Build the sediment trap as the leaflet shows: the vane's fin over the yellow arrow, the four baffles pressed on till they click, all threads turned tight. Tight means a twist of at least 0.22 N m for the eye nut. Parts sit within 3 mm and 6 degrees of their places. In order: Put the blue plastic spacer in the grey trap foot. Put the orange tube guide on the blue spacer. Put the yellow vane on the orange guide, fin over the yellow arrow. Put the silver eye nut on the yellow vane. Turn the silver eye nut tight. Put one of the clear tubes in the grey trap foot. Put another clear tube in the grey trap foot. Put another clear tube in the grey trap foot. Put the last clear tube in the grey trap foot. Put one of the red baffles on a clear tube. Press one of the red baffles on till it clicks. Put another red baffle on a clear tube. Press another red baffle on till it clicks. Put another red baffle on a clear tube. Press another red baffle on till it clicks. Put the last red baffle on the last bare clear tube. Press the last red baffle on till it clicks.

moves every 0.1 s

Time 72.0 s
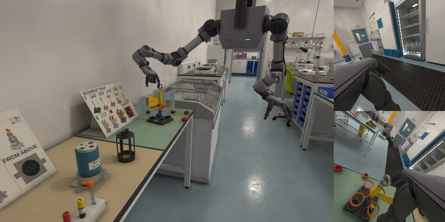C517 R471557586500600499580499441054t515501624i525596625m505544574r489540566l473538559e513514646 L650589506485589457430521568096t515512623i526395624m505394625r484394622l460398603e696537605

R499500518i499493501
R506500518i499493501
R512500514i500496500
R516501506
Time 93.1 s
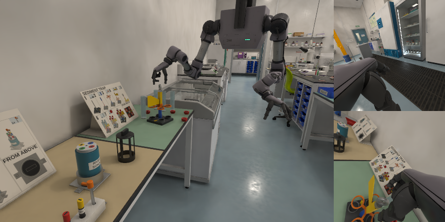C517 R485550584500600500403500475055t514502626i525594627m505550603r489540566l473538559e552540648 L650589507485589457430521568096t515512623i526395624m505394625r484394622l460398603e696537605

Rt501480497i502516497m500487464
Rm500498485
Rm500499494
Rm500500497
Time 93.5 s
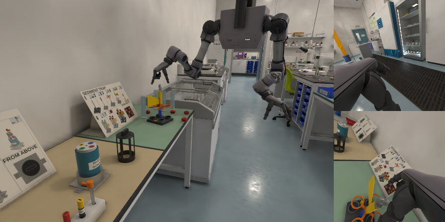C517 R485550584500600500403500475070t515488623i526603625m505543577r489540566l473538559e552540648 L650589507485589457430521568096t515512623i526395624m505394625r484394622l460398603e696537605

R500500500500499500500t500502501i500498501
R498498503499497500500t500506501i500495500
R496497505498494499500t499509501i499492500
R493500508497492499500t499511501i499491500
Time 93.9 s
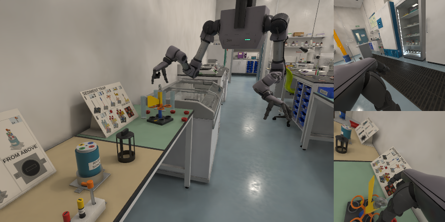C517 R484550585501600499405500469061t515494624i525596626m505543575r489540566l473538559e549539652 L650589507485589457430521568096t515512623i526395624m505394625r484394622l460398603e696537605

R491504509497490499500t500511501i499491500
R488510511496488498500i499490500
R485514510496487498500i499491500
R481519505496487497500t500501498i500496500
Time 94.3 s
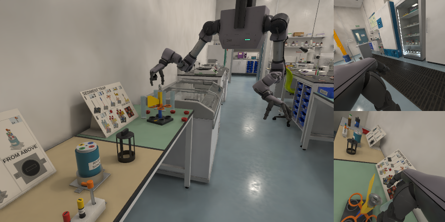C517 R479554589503600495411501454045t515504625i524584626m505543575r489540566l473538559e538529671 L650589507485589457430521568096t515512623i526395624m505394625r484394622l460398603e696537605

R480523497495488497500t500505499i500497500
R480525489495488498500t500501500i500497500
R481525485496487498500t500513500i499484498m500500498r500500498l500500499
R483524479496487498500t500501500i500499500m500500499r500500501l500500501
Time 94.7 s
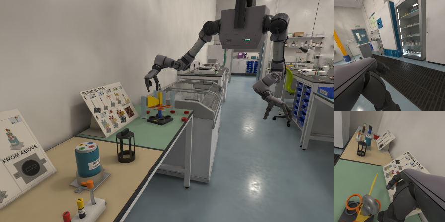C517 R471564584509599490421501438033t515511625i523575625m505544574r489540565l473538559e533525672 L650589507485589457430521568096t515512623i526395624m505394625r484394622l460398603e696537605

R486522476496488498500t500502499i501504500r500500501
R491520476497489498500t500498500i501508501m500500501
R496518479497490498500
R499516484497492498500i500501500
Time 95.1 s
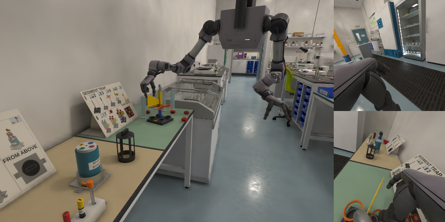C517 R468572574514598487432500427038t515510625i524582626m505543574r489540566l473538560e533529659 L650589507485589457430522568096t515512623i526395624m505394625r484394622l460398603e695537605

R501515488498494499500
R500514493499496499500
R500513496
R500509500500499500500
